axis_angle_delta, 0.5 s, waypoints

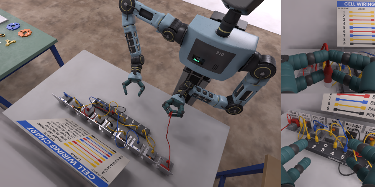R 395 -276 173, 86 39 -34, 42 -91 0, 64, tips 19 -40 123, 19 40 123, -19 40 123, -19 -40 123. L 418 -28 214, 100 -1 0, -1 -100 0, 0, tips 19 5 107, 19 -6 107, -19 -12 107, -19 12 107. Base. Camera 806 -23 930, -49 -24 -84, -52 85 6

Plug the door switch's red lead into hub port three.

right position: 0.0 -0.4 -0.1; rotation: 0.96 -0.25 0.10 0.1; gripper: 6.3; thumb: 0.0 0.1 0.0; index: 0.0 0.0 0.0; middle: 0.0 0.0 0.0; ring: 0.0 0.0 0.0
left position: 0.0 -0.5 0.0; rotation: 0.97 -0.24 -0.02 0.2; thumb: 0.0 -0.8 -0.7; index: 0.0 1.2 -1.1; middle: 0.0 1.4 -1.0; ring: 0.0 -1.4 -1.0
base: -0.4 -9.4 0.0
